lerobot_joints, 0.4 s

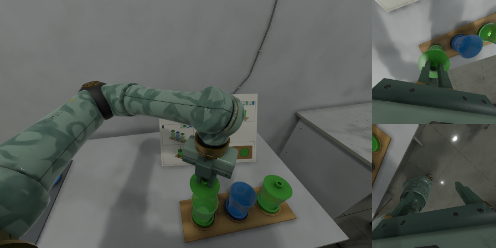R joints 65 83 -33 141 154 -136 111, 324 -336 235, 0 -1 -100, -4 -100 1, 102. L joints 100 31 -82 122 134 -120 134, 399 94 192, 0 1 -100, 4 -100 -1, 20. Torso joints 248. Base. Head 27 37. Camera 182 39 541, 71 36 -60, 46 -89 0
{"right_j1.pos": 64.8, "right_j2.pos": 82.8, "right_j3.pos": -33.0, "right_j4.pos": 140.8, "right_j5.pos": 153.5, "right_j6.pos": -135.8, "right_j7.pos": 110.9, "right_grip.pos": 93, "left_j1.pos": 99.8, "left_j2.pos": 31.1, "left_j3.pos": -82.0, "left_j4.pos": 122.0, "left_j5.pos": 133.6, "left_j6.pos": -120.4, "left_j7.pos": 134.2, "left_grip.pos": 18, "t1.pos": 247.9, "forward.pos": 0.0, "left.pos": 0.0, "turn_left.pos": 0.0, "pan.pos": 27.1, "tilt.pos": 37.1}

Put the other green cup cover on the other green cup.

{"right_j1.pos": 64.9, "right_j2.pos": 82.9, "right_j3.pos": -32.9, "right_j4.pos": 140.7, "right_j5.pos": 153.6, "right_j6.pos": -135.7, "right_j7.pos": 110.8, "right_grip.pos": 93, "left_j1.pos": 98.9, "left_j2.pos": 29.8, "left_j3.pos": -81.9, "left_j4.pos": 121.0, "left_j5.pos": 132.4, "left_j6.pos": -119.9, "left_j7.pos": 134.3, "left_grip.pos": 11, "t1.pos": 247.5, "forward.pos": 0.1, "left.pos": -0.2, "turn_left.pos": 0.0, "pan.pos": 27.1, "tilt.pos": 37.1}
